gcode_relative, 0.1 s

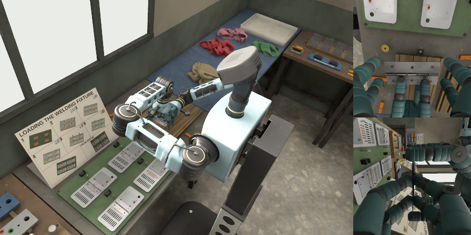R 402 -67 165, 0 100 0, 0 0 100, 0, tips 19 -5 130, 19 7 131, -19 7 131, -19 -5 131. L 399 -48 170, 0 0 -100, 100 9 0, 92, tips 19 54 131, 19 -54 131, -19 -54 131, -19 54 131. Base. Camera -126 741 1139, 35 -62 -70, -81 -57 10

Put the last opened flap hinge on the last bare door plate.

T2 G91 G1 X0.0 Y0.0 Z0.0 A0.0 B0.0 C0.0 S69.8
T2 M100 (thumb) 0.0 -6.1 0.0
T2 M100 (index) 0.0 6.2 0.0
T2 M100 (middle) 0.0 6.7 0.0
T2 M100 (ring) 0.0 -6.7 0.0
